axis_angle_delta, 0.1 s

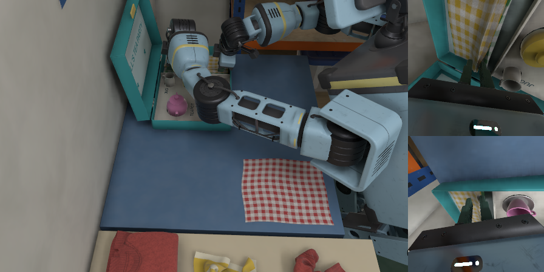R 642 82 39, 38 -14 -91, -65 66 -38, 17. L 772 204 41, 43 -7 -90, -64 68 -36, 17. Base. Camera -137 907 948, 48 -46 -75, -69 -72 0

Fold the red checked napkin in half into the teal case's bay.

right position: -0.7 0.5 1.5
left position: -0.7 0.5 1.5
base: 0.0 0.0 0.0
